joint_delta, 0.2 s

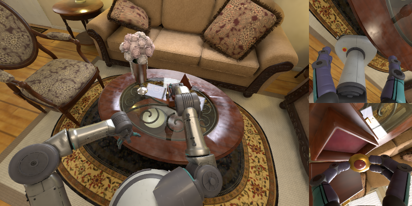R joints 110 19 -15 59 0 -8 -48, 503 -421 137, 58 -36 -73, 77 55 34, 26, tips 0 -20 84, 8 16 85, -8 17 85. L joints 119 7 72 101 117 72 -5, 275 -23 213, 0 0 -100, 0 -100 0, 83, tips 0 50 96, 8 -49 97, -8 -49 97. Torso joints 20. Camera 45 -33 778, 52 -27 -81, -46 -89 0

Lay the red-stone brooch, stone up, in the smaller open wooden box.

R411552552333492431472485t500505498i500497499m500496499
